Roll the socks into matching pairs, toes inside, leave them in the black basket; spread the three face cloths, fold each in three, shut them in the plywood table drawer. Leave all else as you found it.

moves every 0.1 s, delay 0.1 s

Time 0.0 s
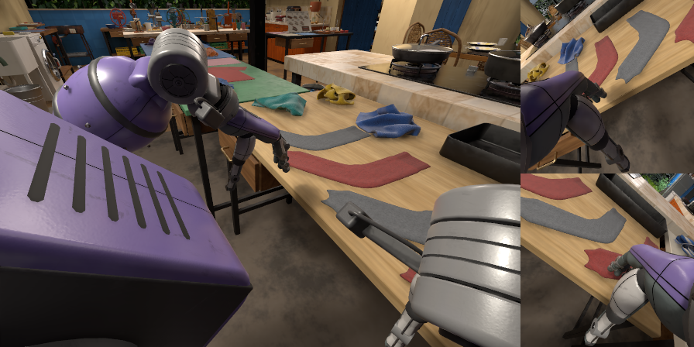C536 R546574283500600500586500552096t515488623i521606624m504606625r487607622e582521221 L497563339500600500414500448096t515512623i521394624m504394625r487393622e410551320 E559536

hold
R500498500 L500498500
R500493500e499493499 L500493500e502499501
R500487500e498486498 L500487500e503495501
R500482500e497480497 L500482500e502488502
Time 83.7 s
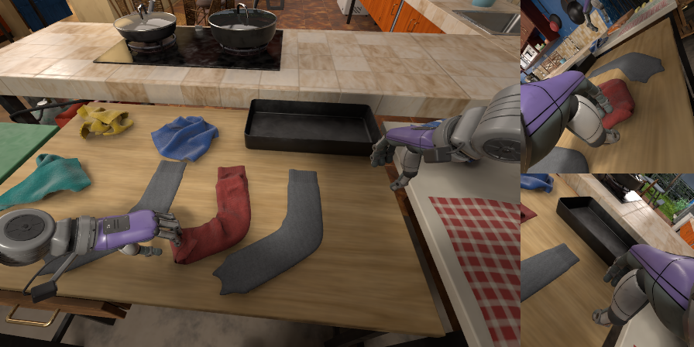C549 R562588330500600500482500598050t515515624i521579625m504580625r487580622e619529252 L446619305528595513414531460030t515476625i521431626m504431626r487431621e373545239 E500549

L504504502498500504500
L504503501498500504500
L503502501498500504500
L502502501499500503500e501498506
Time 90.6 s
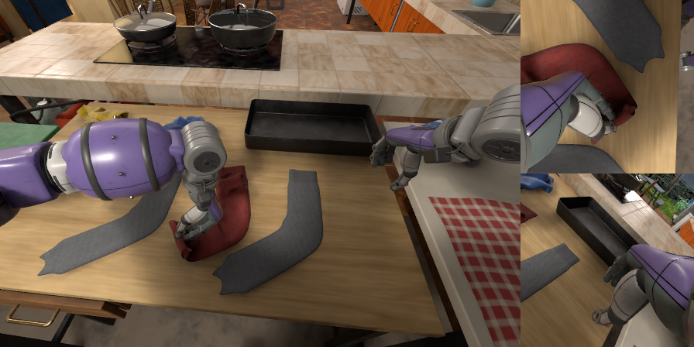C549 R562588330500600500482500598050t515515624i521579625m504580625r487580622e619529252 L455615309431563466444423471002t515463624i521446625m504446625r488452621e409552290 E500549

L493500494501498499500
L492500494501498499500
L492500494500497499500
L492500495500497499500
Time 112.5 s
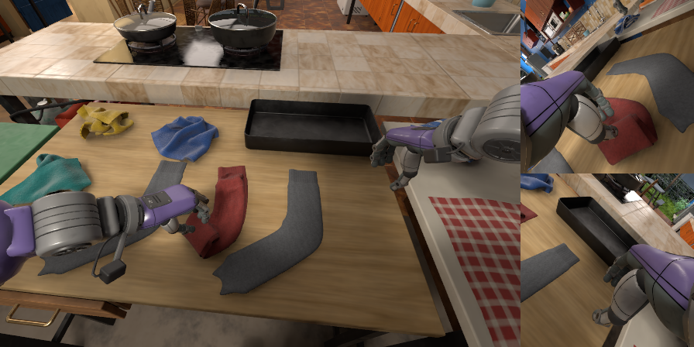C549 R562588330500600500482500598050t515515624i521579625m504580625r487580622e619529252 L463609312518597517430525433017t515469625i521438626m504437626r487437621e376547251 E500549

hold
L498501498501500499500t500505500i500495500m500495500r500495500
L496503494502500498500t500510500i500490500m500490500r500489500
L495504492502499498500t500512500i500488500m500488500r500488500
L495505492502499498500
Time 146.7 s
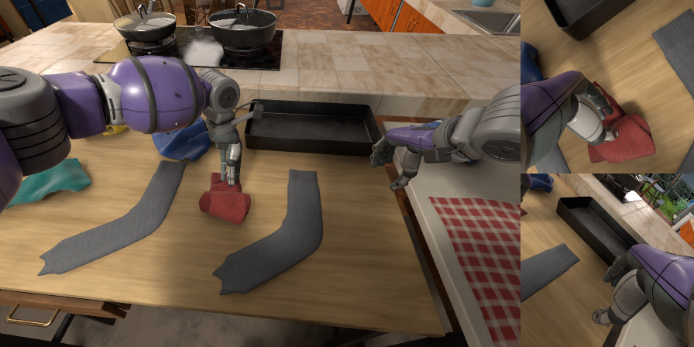C549 R562588330500600500482500598050t515515624i521579625m504580625r487580622e619529252 L479610344497580440496440420022t515471625i521434626m504435625r487434621e429537302 E500549

L500493497515504499500
L500494496515504499500e480488493
L500495496516503498500e483489494
L500496495516503498500
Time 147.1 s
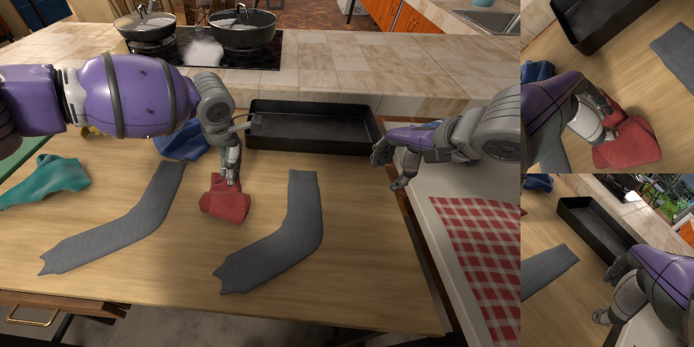C549 R562588330500600500482500598050t515515624i521579625m504580625r487580622e619529252 L479608343496592461490461409022t515471625i521434626m504435625r487434621e420532300 E500549

L499497494516504498500
L499498493515504497500
L500499490515504497500
L500499488515503497500
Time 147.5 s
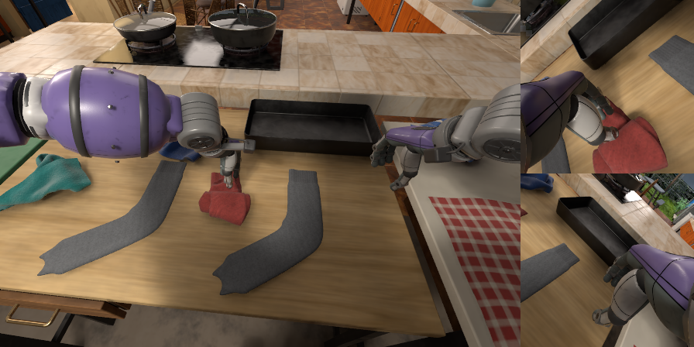C549 R562588330500600500482500598050t515515624i521579625m504580625r487580622e619529252 L479607341498599485483485403022t515471625i521434626m504435625r487434621e412530296 E500549

L500499488514503497500
L499500487513503497500
L499500487513503498500e488509491
L499501487512503498500e490509492
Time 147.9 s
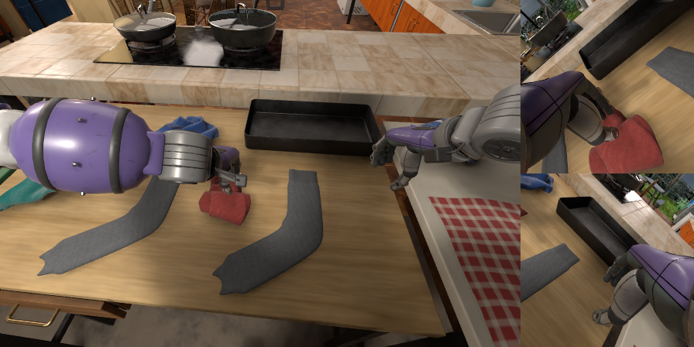C549 R562588330500600500482500598050t515515624i521579625m504580625r487580622e619529252 L479606337502600506478506403022t515471625i521434626m504435625r487434621e405534292 E500549

L500501488510503498500
L499501489509502498500
L500500491508502498500
L500500495505501499500
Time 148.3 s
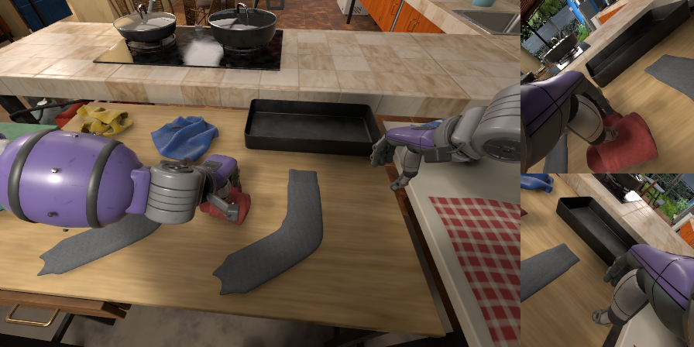C549 R562588330500600500482500598050t515515624i521579625m504580625r487580622e619529252 L479606332506598521475522406022t515471625i521434626m504435625r487434621e400538288 E500549

hold
L500500500
hold
L500501499t500502500i500499500m500498500r500498500
L499502497t500508500i500493500m500492500r500492500
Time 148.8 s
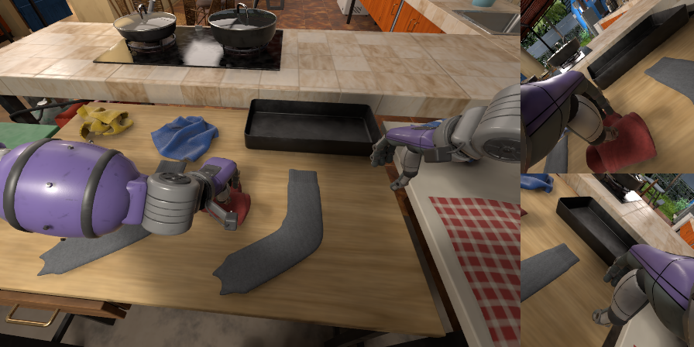C549 R562588330500600500482500598050t515515624i521579625m504580625r487580622e619529252 L479606331506597524475525406022t515471625i521434626m504435625r487434621e399540287 E500549

L497503494501499500500t500513500i500488500m500487500r500487500
L496504493502499499500t500514500i500486500m500486500r500486500
L496505493503499499500t500510500
L497507492503499499500
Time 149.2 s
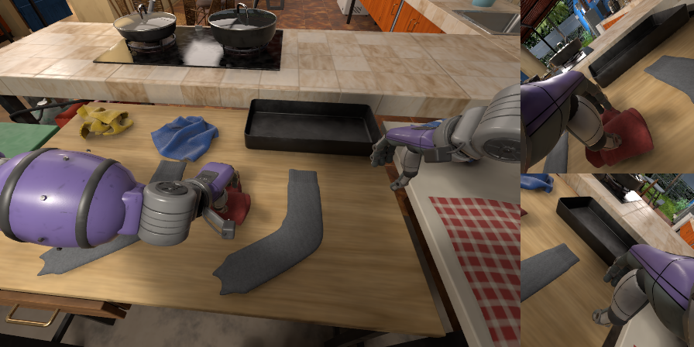C549 R562588330500600500482500598050t515515624i521579625m504580625r487580622e619529252 L478608329507596526476527407049t515485625i521421626m504420625r487420621e398541286 E500549

L497507493503498499500
L497508494503498500500
L497509494503499499500
L498509495504499499500e501508498
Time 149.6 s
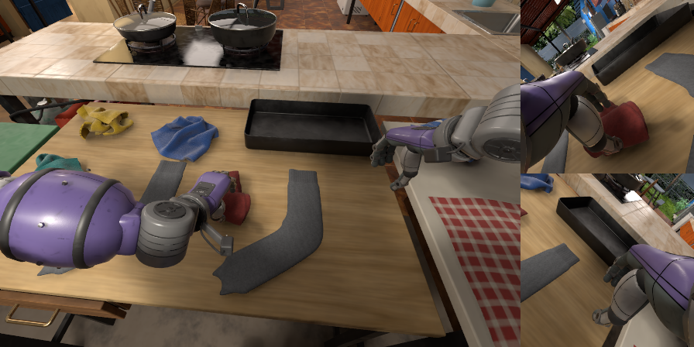C549 R562588330500600500482500598050t515515624i521579625m504580625r487580622e619529252 L477611326507595531479532408055t515488625i521419626m504418625r487418621e397546284 E500549

L499510497504498499500
L500511500
L500513501
L500512503
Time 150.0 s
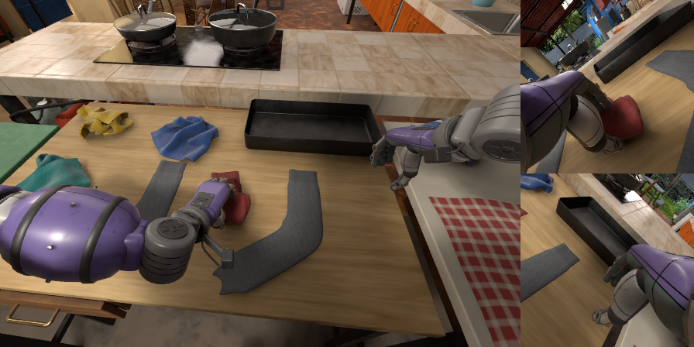C549 R562588330500600500482500598050t515515624i521579625m504580625r487580622e619529252 L476616326508593535481536409055t515488625i521419626m504418625r487418621e398550283 E500549

L501511504499500500500
L501507504497500501500
L501504502496500501500
L500502502496500501500
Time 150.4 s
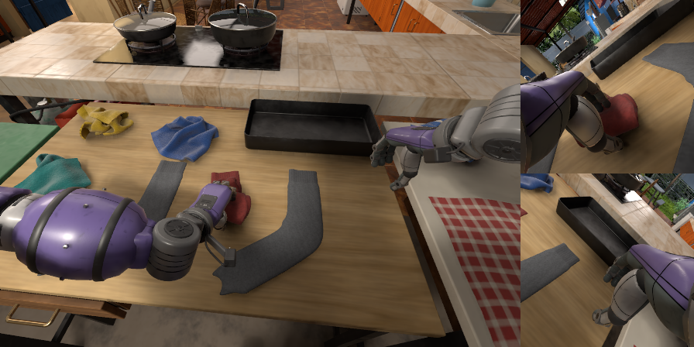C549 R562588330500600500482500598050t515515624i521579625m504580625r487580622e619529252 L477619327507594532480533408055t515488625i521419626m504418625r487418621e399551284 E500549

L500502502496500501500
L501502502496500501500
L501502501496500500500
L500502501497500500500e502495503
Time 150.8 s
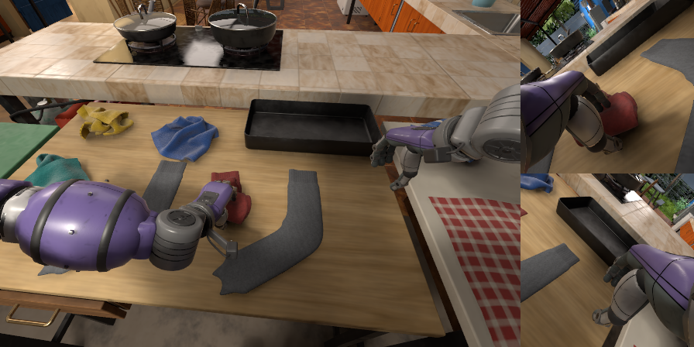C549 R562588330500600500482500598050t515515624i521579625m504580625r487580622e619529252 L477620327506596527480527406055t515488625i521419626m504418625r487418621e400550285 E500549

L500502501497500501500
L500502501497500501500
hold
L500501500499500500500
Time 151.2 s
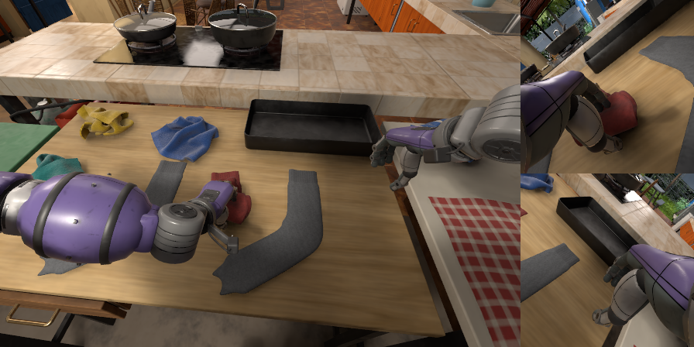C549 R562588330500600500482500598050t515515624i521579625m504580625r487580622e619529252 L477621327505597523480523405055t515488625i521419626m504418625r487418621e401548286 E500549

Lr501500501
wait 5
Lr499500500
Lt500499500r499501499
L500501501500500500500t500494500i500506500m500506501r500506499
L500501502501500500500t500488500i500512500m500511500r500511500
L500502502502500500500t500489500i500512500m500512500r500512500
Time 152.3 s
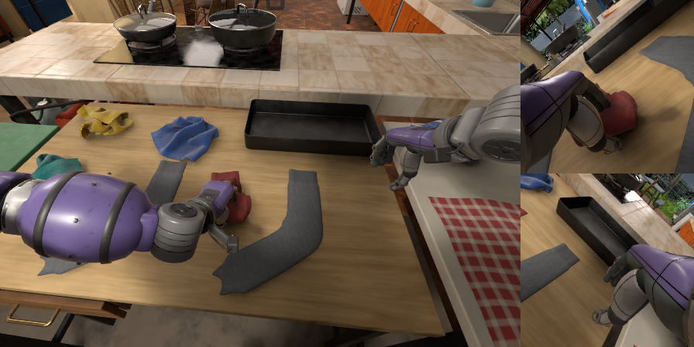C549 R562588330500600500482500598050t515515624i521579625m504580625r487580622e619529252 L477620328505597523480523405052t515487625i521420626m504420625r487419621e401548286 E500549

L500502502502500499500t500489500i500513500m500512500r500512500
L500502501502500499500t500490500i500507500m500511500r500507500
L500503501502500499500t500496500i500507500m500505500r500505500
L500503501503500499500t500495499m500505499r500505500
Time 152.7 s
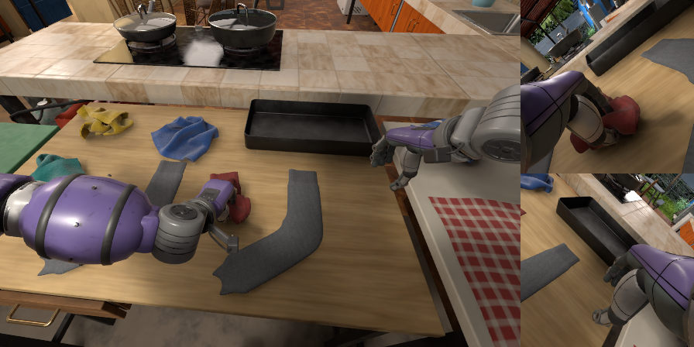C549 R562588330500600500482500598050t515515624i521579625m504580625r487580622e619529252 L477620329506596527480527406026t515473625i521433626m504433626r487433622e401549286 E500549

L500503501504500499500t500494498i500506498m500503499r500508500
L500503501504500499500t501489497i500509497m500504499
L500503501504500499500t501486496i500510497m500504499r500506499
L500503502504500499500
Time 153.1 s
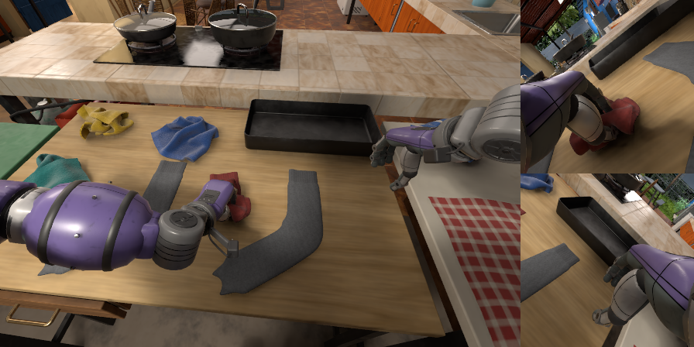C549 R562588330500600500482500598050t515515624i521579625m504580625r487580622e619529252 L477620330507594532480533408017t516468624i521438625m504436625r487439622e401551285 E500549

L500503502505500499500m500503499
L500503501507500499500
L500503501508500498500i499508498e502508498
L500503502509500498500
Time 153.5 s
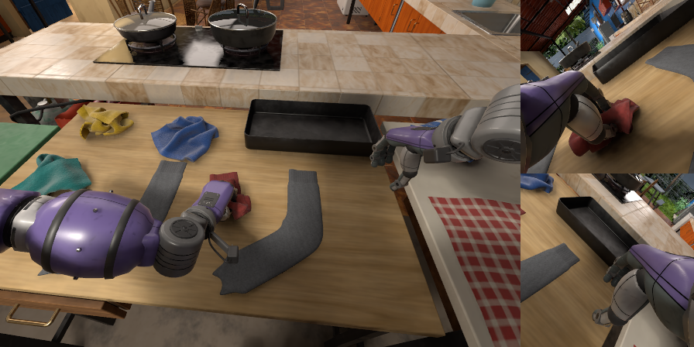C549 R562588330500600500482500598050t515515624i521579625m504580625r487580622e619529252 L478620331508591540481541411012t516466623i521439625m504438624r487441622e400554284 E500549

L500503502510500498500r500502500
L500503501508500498500t500492498i500507498
Lt500494499i500506498m500502500r500502500
Lt500495499
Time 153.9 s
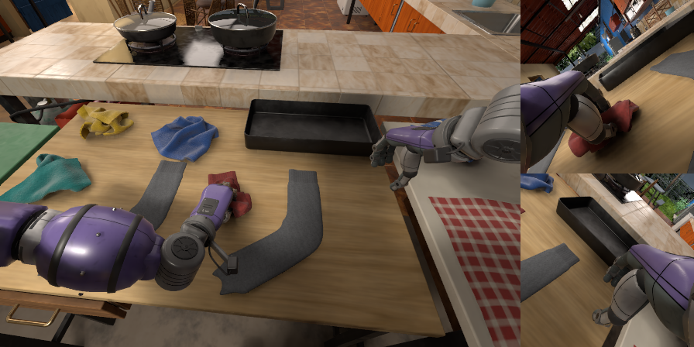C549 R562588330500600500482500598050t515515624i521579625m504580625r487580622e619529252 L478620332511585552482553417012t516465623i521439626m504438624r487441622e401558282 E500549

Lt500497499i500505498r501503500
Lt499498500i500504499m500501500
Lt499499500
Lt499500500i500503499r500502499
hold
Lt499500500i500503499
Lt499500500
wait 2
Lt499500500
hold
L500502500499500500500
L500502500498500500500
L500501500496500501500
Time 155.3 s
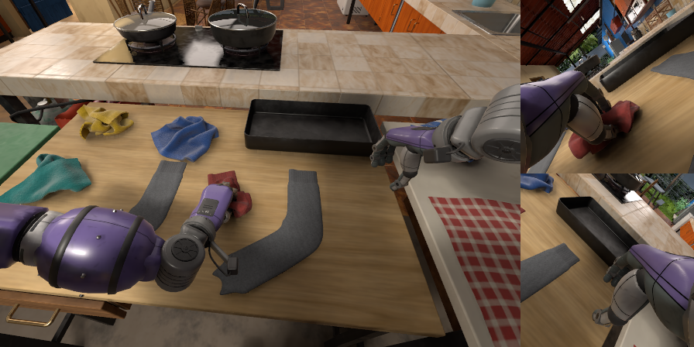C549 R562588330500600500482500598050t515515624i521579625m504580625r487580622e619529252 L478620332511585552482553417015t516468624i522439625m504438625r487443622e401558282 E500549

L500501499495500501500
L500501499495500501500t499499500
L500500500495500501500
L500500500495500501500
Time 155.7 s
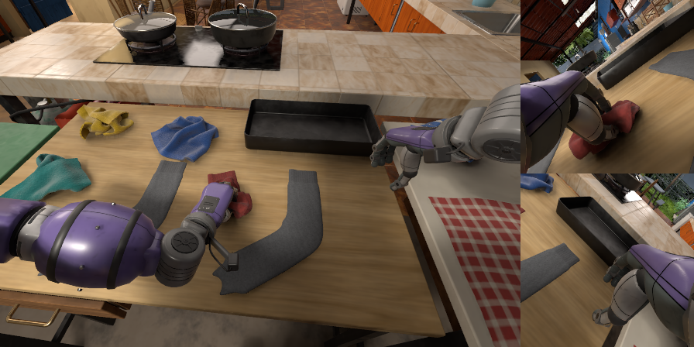C549 R562588330500600500482500598050t515515624i521579625m504580625r487580622e619529252 L478620332510588547482548414015t516469624i522439625m504438625r487443622e401556283 E500549

L500500499495500501500i499502500
L500499499494500501500t499499500m500500501
L500499500493500501500
L500500500493500501500e502490505
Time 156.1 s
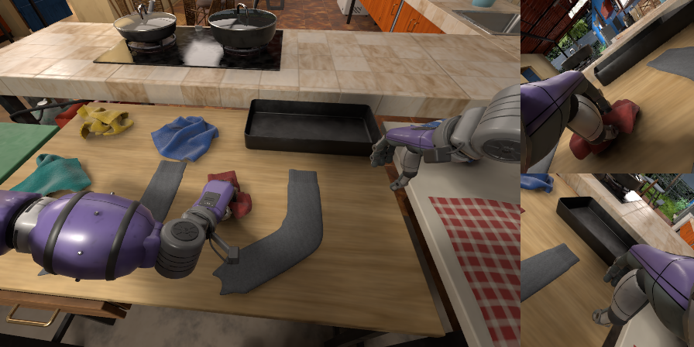C549 R562588330500600500482500598050t515515624i521579625m504580625r487580622e619529252 L478620331509591540481541411016t516469624i521439626m504438625r487443622e401554284 E500549

L500499500494500502500r500502500
L500499499493500502500i500503499
L500499499493500501500
L500499500493500501500
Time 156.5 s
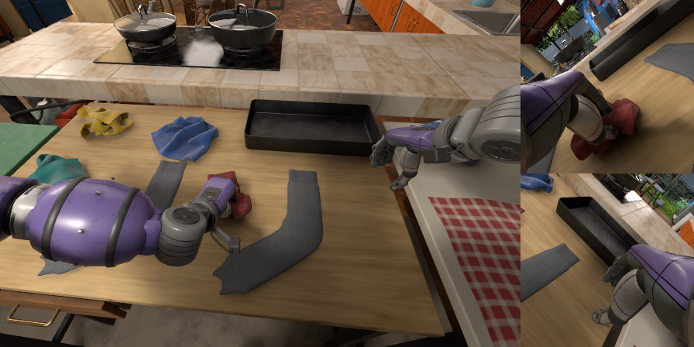C549 R562589330500600500482500598050t515515624i521579625m504580625r487580622e619529252 L478619331506595529480530407016t515470625i521440626m504438626r487443623e401549286 E500549

L500498500493499502500
L500498500492499502500
L501498500492500501500
L501498500492500501500
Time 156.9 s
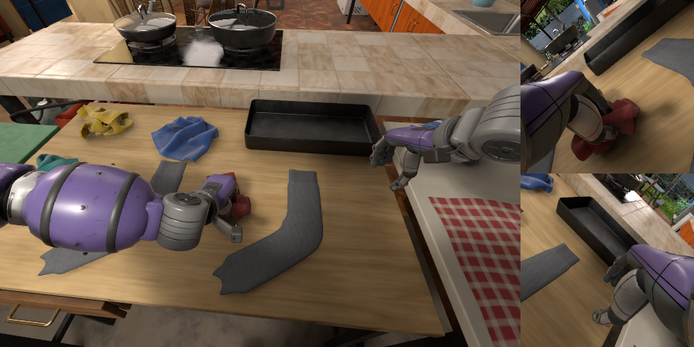C549 R562589330500600500482500598050t515515624i521579625m504580625r487580622e619529252 L478619331504598520480521404016t515470625i521440625m504438626r487444622e402547287 E500549

L501498500492500502500
L500498500492500502500e504488506
L500498501492500502500
L500497500492500501500
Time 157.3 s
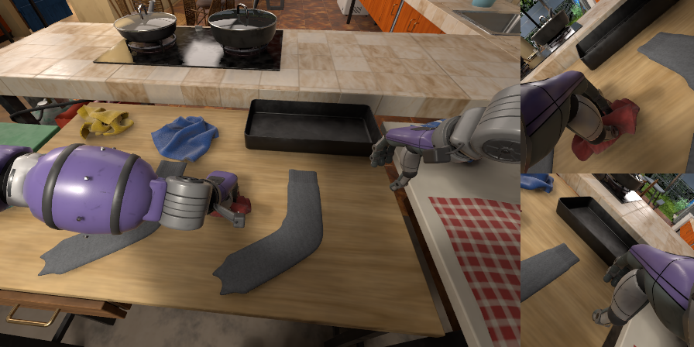C549 R562588330500600500482500598050t515515624i521579625m504580625r487580622e619529252 L478618330502600508480508402016t515470625i521440625m504438626r487444622e403542290 E500549

L501497500492499501500
L500497500492499502500
L500497500492499502500
L500496500491499501500
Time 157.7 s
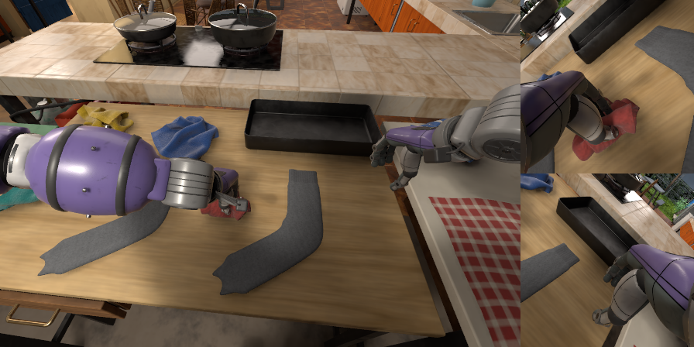C549 R562588330500600500482500598050t515515624i521579625m504580625r487580622e619529252 L478617329499600496481496402016t515470625i521440625m504438626r487444622e405538292 E500549

L500496500491499501500
L501496500492499502500e508489506
L501496500492498502500
L500497500491498502500
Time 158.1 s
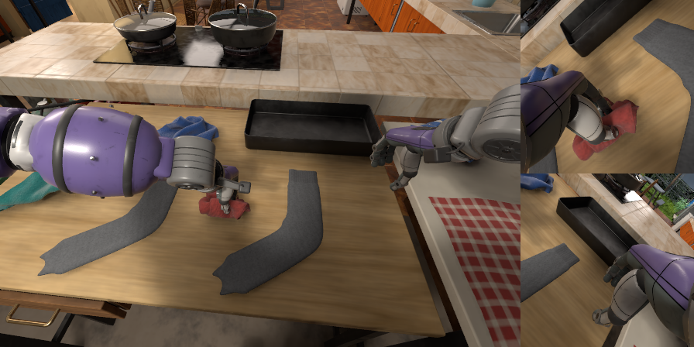C549 R562588330500600500482500598050t515515624i521579625m504580625r487580622e619529252 L478615329497599483482483403016t515470625i521440625m504438626r487444622e408534293 E500549

L500497500491499501500
L500497500492499501500
L500497501492499502500
L501497501491499502500
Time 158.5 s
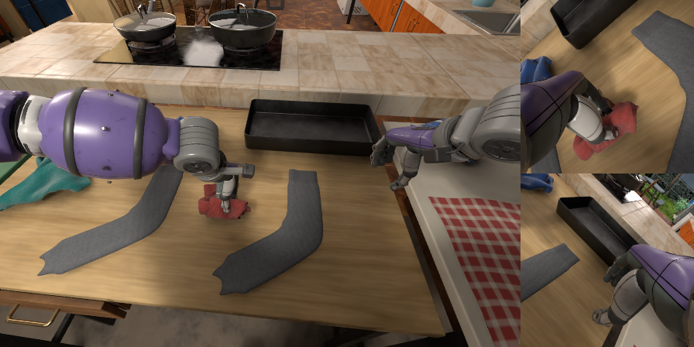C549 R562588330500600500482500598050t515515624i521579625m504580625r487580622e619529252 L478613328496595470485470406016t515470625i521441625m504438626r487444622e410532295 E500549

L501498501491499501500
L500499501492498501500
L499500501492498501500
L500500502492498501500e508498504
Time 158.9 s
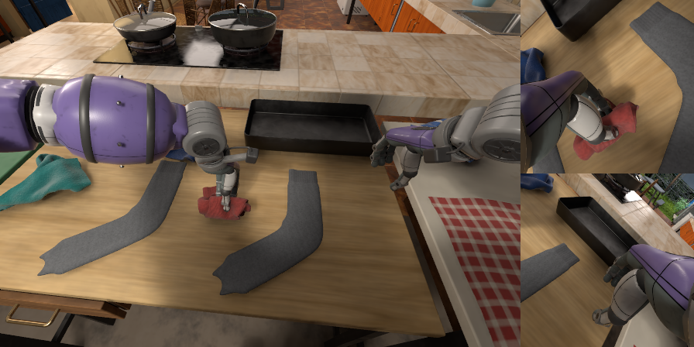C549 R562588330500600500482500598050t515515624i521579625m504580625r487580622e619529252 L478612328494591458488458410016t515470625i521441625m504438626r487444622e413532297 E500549

L500500503493497501500
L500500503493497501500
L499501503492497501500
L499500505492497500500
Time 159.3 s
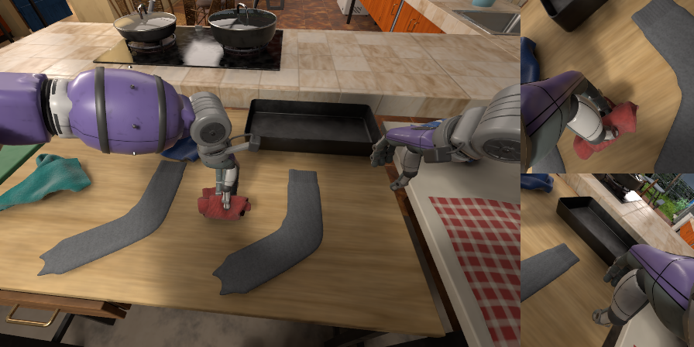C549 R562588330500600500482500598050t515515624i521579625m504580625r487580622e619529252 L478612329495585447492447416016t515470625i521441625m504438626r487444622e416532298 E500549

L499500505493497500500
L499501505493497501500
L500501505493497501500
L500500506494497501500
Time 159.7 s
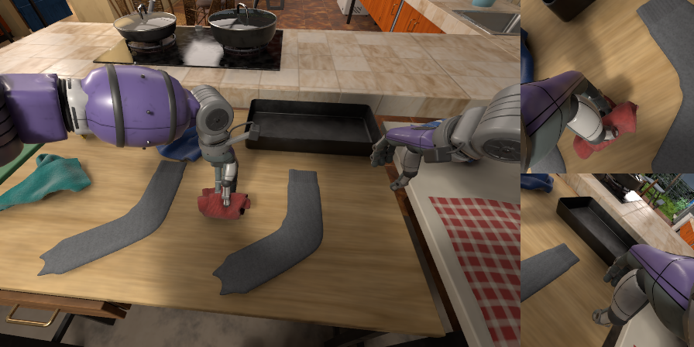C549 R562588330500600500482500598050t515515624i521579625m504580625r487580622e619529252 L478612330497578438496438422016t515470625i521441625m504438626r487444622e420534300 E500549

L499500506494498500500
L499501506494498500500
L499501506494497500500
L500501507494496500500
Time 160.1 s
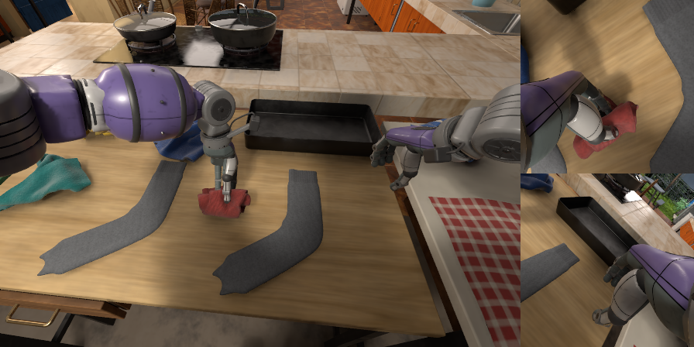C549 R562588330500600500482500598050t515515624i521579625m504580625r487580622e619529252 L478612333499572430499430428016t515470625i521441625m504438626r487444622e424536301 E500549

L499501509495496500500
L499502510496496500500
L498503511496496500500
L498504512497496500500
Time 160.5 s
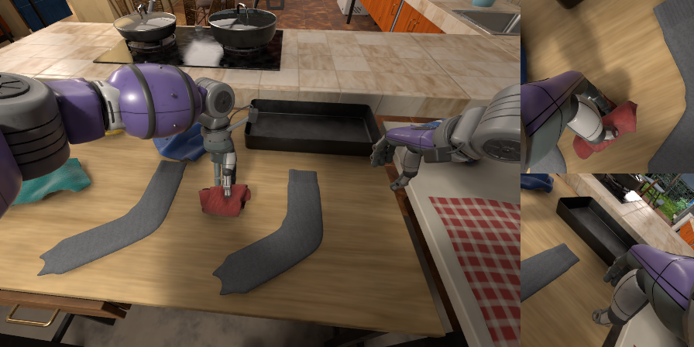C549 R562588330500600500482500598050t515515624i521579625m504580625r487580622e619529252 L478612336504566425503425434016t515470625i521441625m504438626r487444622e429539302 E500549

L499504512497496500500
L499504512497497500500
L499505512497497500500
L498506511497498500500
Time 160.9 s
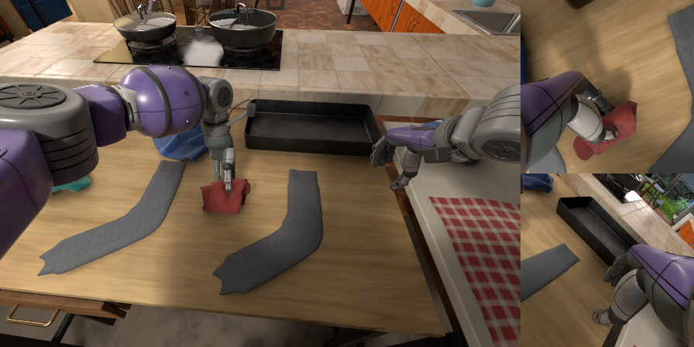C549 R562588330500600500482500598050t515515624i521579625m504580625r487580622e619529252 L477614341508562422507421439016t515470625i521441625m504438626r487444622e436542303 E500549

L499506511497498500500
L499506509
hold
L499501501500500500500
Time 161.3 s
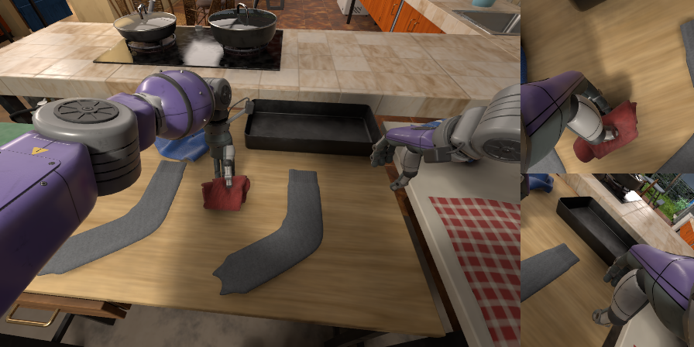C549 R562588330500600500482500598050t515515624i521579625m504580625r487580622e619529252 L477616346511558419508419442016t515470625i521441625m504438626r487444622e449547303 E500549

hold
hold
hold
hold
hold
